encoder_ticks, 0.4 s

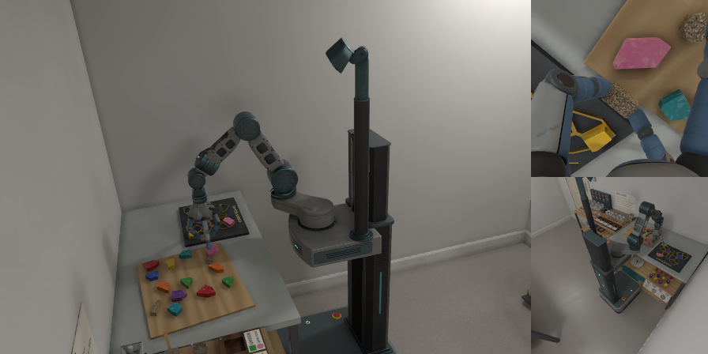R joints 53 -51 21 117 0 43 -4, 507 -143 71, 0 0 -100, 100 4 0, 38, tips 0 -27 157, 115 0 146, 0 29 157, -115 0 146. Torso joints 573. Base. Camera 544 1517 1042, -17 -90 -41, -97 22 -8
2654,1463,2283,3374,2046,2534,2004,38,0,-27,157,115,0,146,0,29,157,-115,0,146,573,0,0,2048

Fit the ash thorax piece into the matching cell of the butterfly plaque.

2736,1574,2341,3281,2051,2572,1813,23,0,-25,156,115,0,145,0,26,156,-115,0,146,573,0,0,2048
